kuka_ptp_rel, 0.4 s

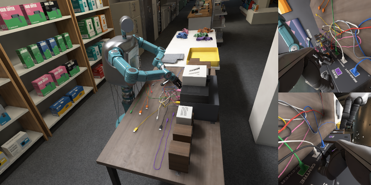R joints 81 45 -91 91 84 -29 -65, 602 -160 104, 64 -3 -77, -5 100 -8, 6, tips 19 32 107, 18 61 109, 7 45 63. L joints 64 21 -87 112 -7 -53 -4, 514 -63 153, 92 -1 -38, 1 100 0, 33, tips 16 -14 109, 15 -80 110, 7 -43 74. Torso joints 303. Base. Camera 743 -1378 830, -34 78 -52, 94 33 -12

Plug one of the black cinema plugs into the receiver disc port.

R: PTP_REL {A1 -0.36, A2 -0.19, A3 0.60, A4 -0.56, A5 1.76, A6 0.35, A7 -1.48}
R: GRIP(0.0)
L: PTP_REL {A1 0.24, A2 -7.35, A3 -1.13, A4 -8.92, A5 -2.66, A6 3.96, A7 0.58}
L: GRIP(33.2)
